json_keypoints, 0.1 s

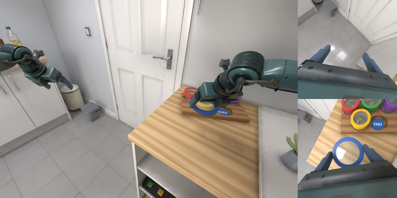R 542 -113 1002, 51 13 -85, 24 -97 -1, 94. L 564 551 997, 53 9 -84, 16 -99 0, 101. Base. Head 12 33. Camera 117 18 1279, 82 17 -54, 20 -98 0
{"right": {"points": [480.5, -129.0, 1103.9, 528.6, -57.7, 1002.7, 556.0, -168.4, 1001.9]}, "left": {"points": [500.2, 540.1, 1098.1, 573.4, 490.7, 996.7, 553.7, 610.4, 996.7]}, "base": [0.0, 0.0, 0.000], "head": [0.201, 0.576]}

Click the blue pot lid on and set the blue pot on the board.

{"right": {"points": [480.3, -129.6, 1103.9, 529.9, -63.9, 1002.8, 554.5, -163.0, 1002.0]}, "left": {"points": [500.4, 539.3, 1098.2, 573.6, 490.1, 996.7, 553.8, 609.8, 996.9]}, "base": [0.4, 3.8, 0.078]}
